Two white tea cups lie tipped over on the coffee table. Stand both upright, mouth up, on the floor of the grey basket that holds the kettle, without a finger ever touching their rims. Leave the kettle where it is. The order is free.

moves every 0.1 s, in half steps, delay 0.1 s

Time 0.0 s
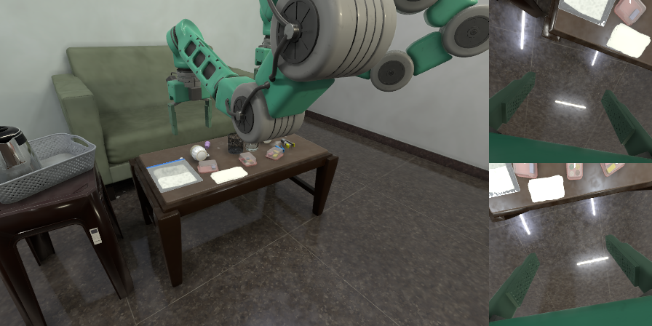C529 R527555473500600500579500561104e606526433 L466576435500600500580500561104e515534357

hold
B500500497
B500501491
B499501481
B499502471
B499502461
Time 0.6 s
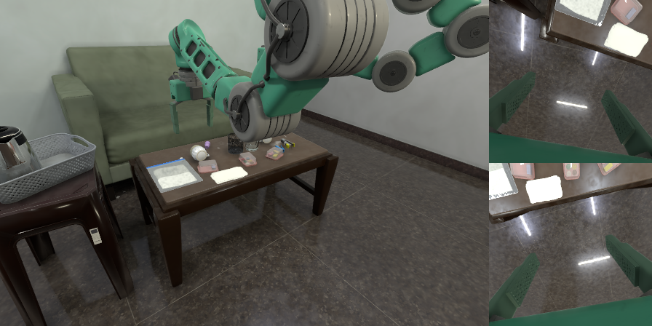C529 R530555474500600500582500558104e607526431 L467575438500600500582500558104e514534358

B499503453
B498503446
B498504438
B498504433
B498505428
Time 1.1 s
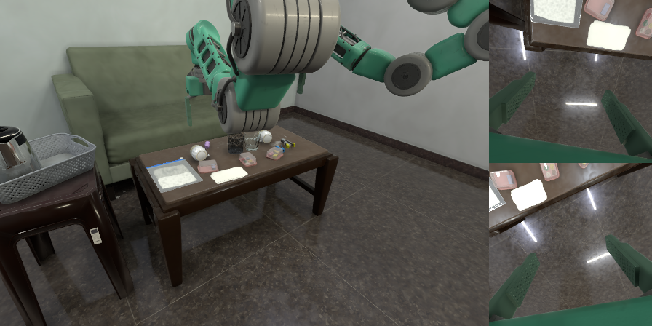C529 R545555476500600500591500541104e612526420 L476576453500600500592500540104e507534365

B498505423
B498505420
B498505419
B498505418
B498505419
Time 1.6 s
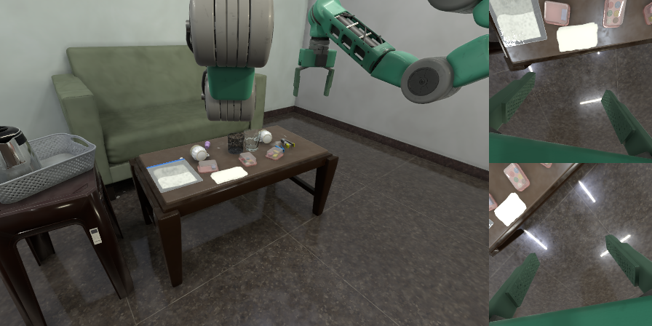C529 R567555475500600500599500512104e614526402 L494576473500600500599500512104e498534379

B498505421
B498505424
B498505428
B498504433
B498504440
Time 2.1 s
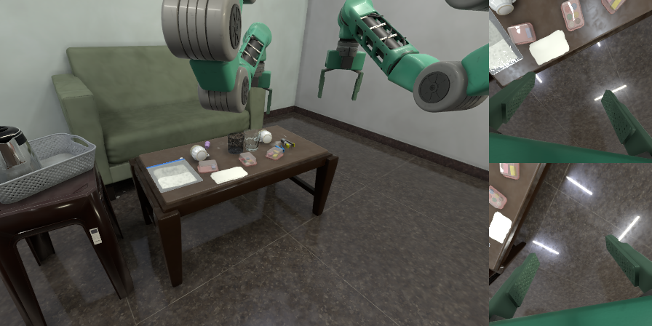C529 R587555467500600500599500484104e612526384 L517576486500600500599500483104e494534395

B499503447
B499502455
B498502463
B498501473
B499500483
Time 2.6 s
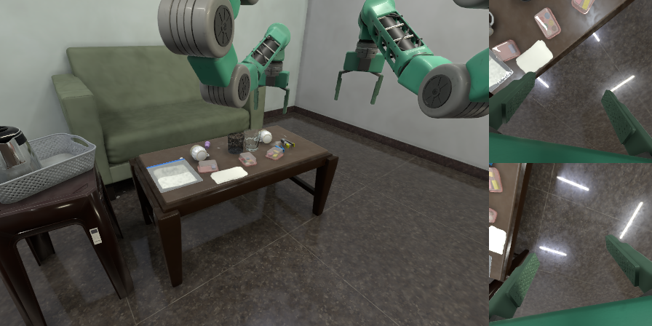C529 R598555459500600500594500467104e608526372 L532575490500600500594500466104e494534406

B500500492
hold
hold
hold
hold
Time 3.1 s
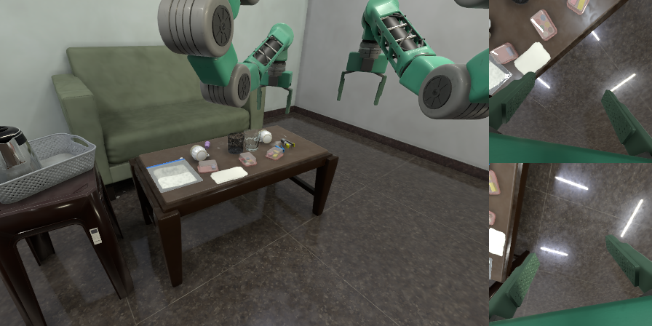C529 R599555458500600500594500465104e607526370 L534576491500600500593500464104e494534408

hold
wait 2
R500502500 L500502500
R500510500e500510500 L500510500e500510500
R500524500e500526500 L500524500e500526500
R500540500e500540500 L500540500e500540500
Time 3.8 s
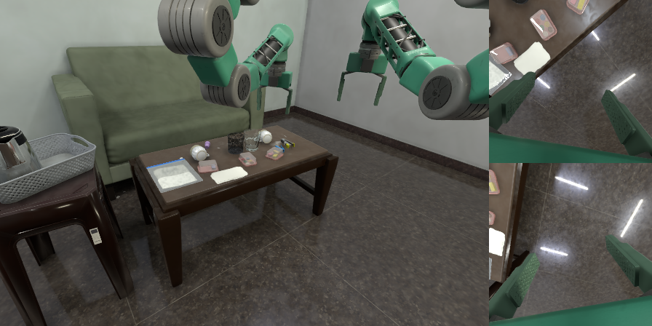C529 R600556458500600500594500465104e607527370 L534576491500600500593500464104e494535408

R500550500e500548500 L500550500e500546500
R500554500e500552498 L500554500e500548498
R500552500e500550498 L500552500e500548498
R500548500e500546500 L500548500e500548500
R500548500e500546500 L500548500e500548500
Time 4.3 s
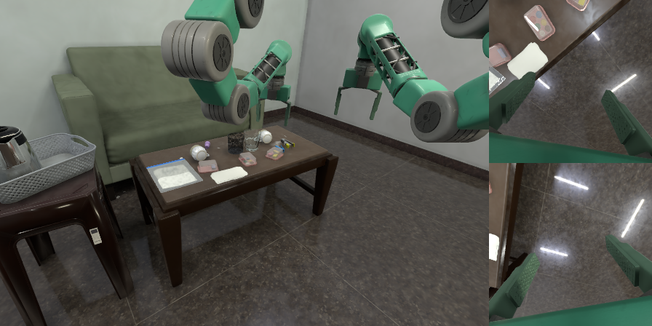C529 R600569458500600500594500465104e607539370 L534589490500600500593500464104e494546407

R500546500e500546500 L500546500e500546500
R500544500e500546500 L500544500e500544500
R500540500e500544500 L500542500e500544500
R500542500e500544500 L500542500e500544500
R500538500e500540500 L500538500e500542500
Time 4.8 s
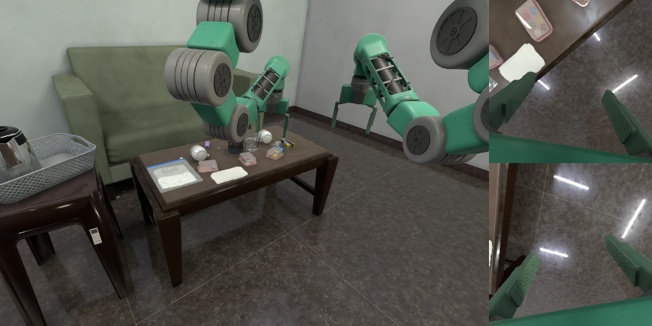C529 R599581458500600500594500465104e607551370 L534601491500600500593500464104e494559407

R500526500e500530502 L500526500e500534502
hold
hold
hold
hold
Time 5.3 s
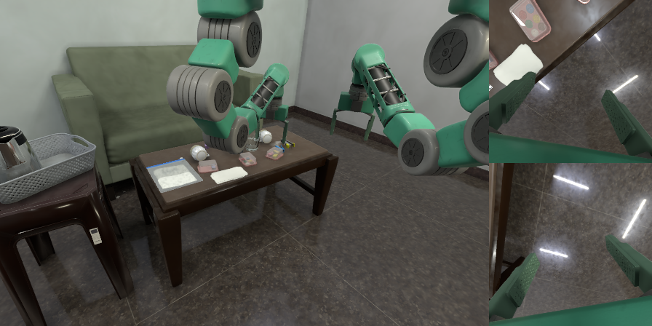C529 R600587458500600500594500465104e607558370 L534607491500600500593500464104e494565408

hold
L477506507500492498486
L449510517503482494500
L424516526501472492500
L411518532501468490500
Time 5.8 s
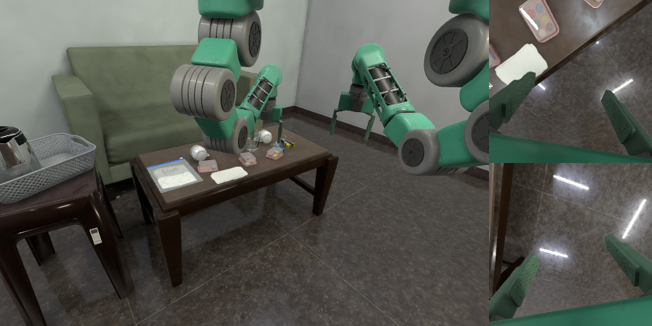C529 R600587458500600500594500465104e607558370 L528608493503600501596498473104e494566406

L404520535499466490500
L404518535497466490500
L404518537493466489500
L404518537490468488500
L404516537488470488500
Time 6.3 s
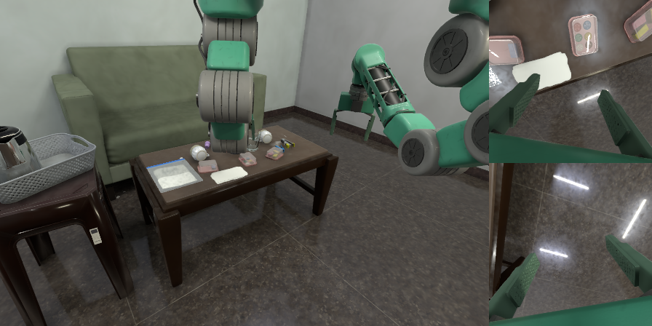C529 R600587458500600500594500465104e607558370 L502613502513599499599487504090e496567408

L404516539483472490500
L408516539481474489500e476494583
L410514540479476489500
L412514540475478490500
L413512540473480490500
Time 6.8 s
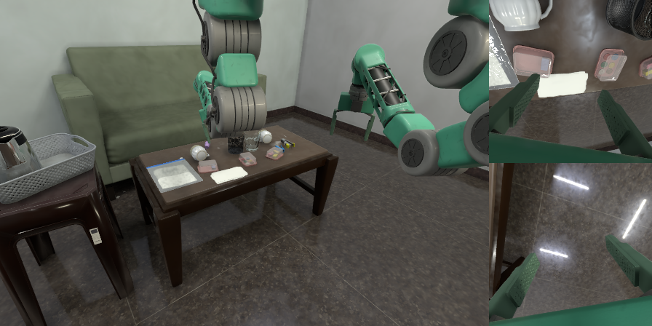C529 R600587458500600500594500465104e607558370 L478618512526596487593479530090e492565428

L422510535475482492500
L433508531477486493500
L442510526477490495500
L448510525478492495500
Re500498500 L452506524480492497500e453472572
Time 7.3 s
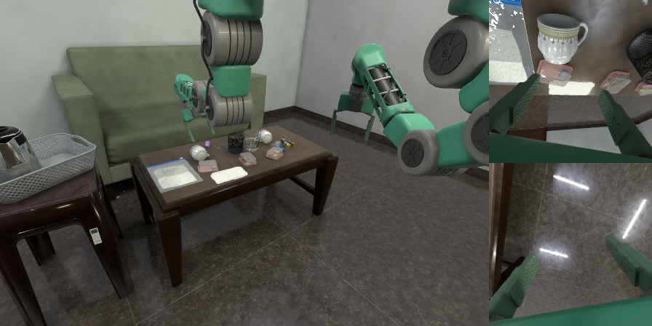C529 R599587458500600500594500465104e607558370 L459621520537588469586481548090e477554453

Re500496500 L453506522480492497500e454478570
Re500496500 L459508518480494497500e457480565
Re500496500 L463506517482496497500e459478561
L474504512488498498500
hold
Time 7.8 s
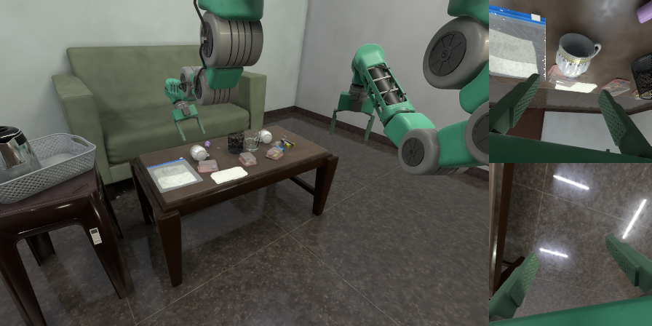C529 R599587458500600500594500465104e607557370 L448622525542580456582487555090e465546471

hold
hold
hold
hold
L498500502
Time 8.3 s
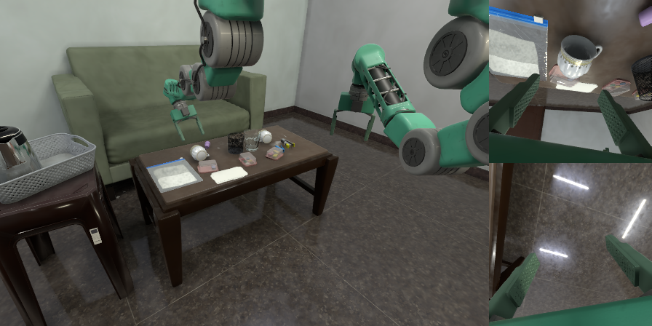C529 R600587458500600500594500465104e607557370 L447622525542579456582487555090e464545473

L498500502
hold
hold
hold
L507516497
L513534492498500500500
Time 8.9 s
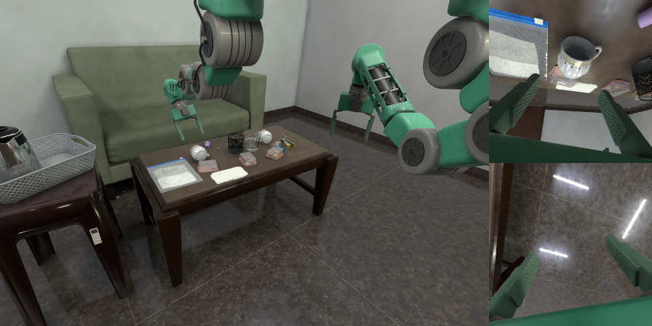C529 R600587458500600500594500465104e607557370 L447622526542579456582487555090e463545474

L520548485
L522552485
L521556483
L519554482
L516546486
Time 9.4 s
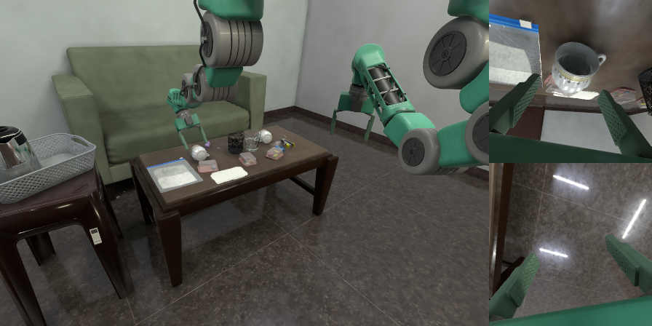C529 R600587458500600500594500465104e607557370 L452634522542579455582488556090e466552472

L514536490
L509526493
L505518497
hold
hold
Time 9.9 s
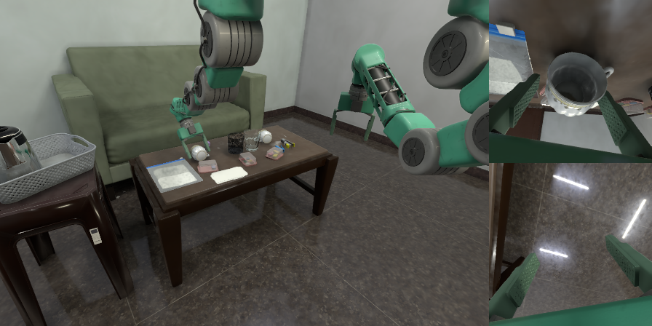C529 R600587458500600500594500465104e607557370 L455643519542579455582488555090e467557470

L500500500
L500500498500500500466
hold
L500500500
hold
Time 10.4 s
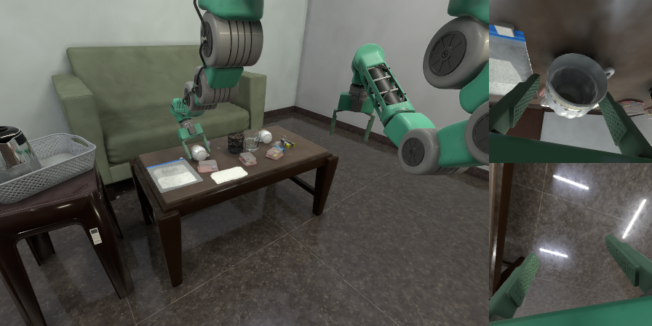C529 R600587458500600500594500465104e607557370 L455643519542579455582488555090e468558469

hold
hold
hold
hold
hold
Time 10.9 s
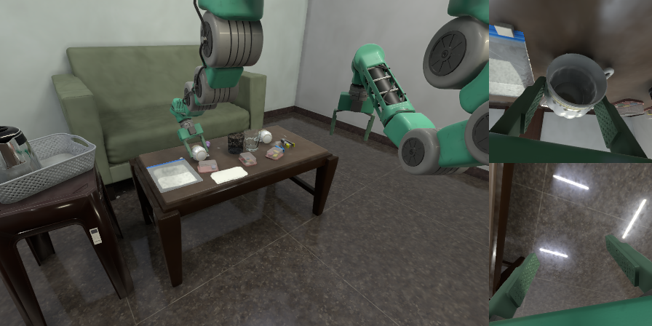C529 R600587458500600500594500465104e607557370 L455643519542579455582488556070e468558469

hold
hold
hold
hold
hold
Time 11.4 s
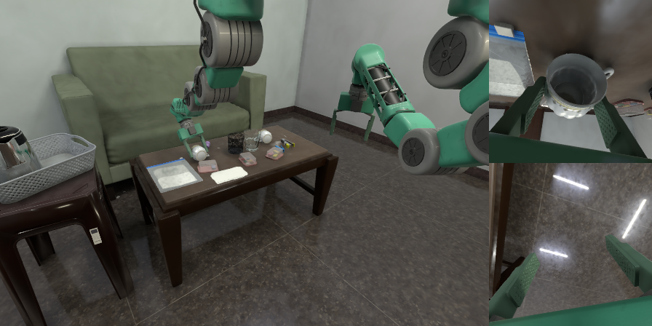C529 R600587458500600500594500465104e607557370 L455643519542579455582488556069e468558469

L500500498
hold
hold
hold
L500482500e505506491
L500464500500500502500
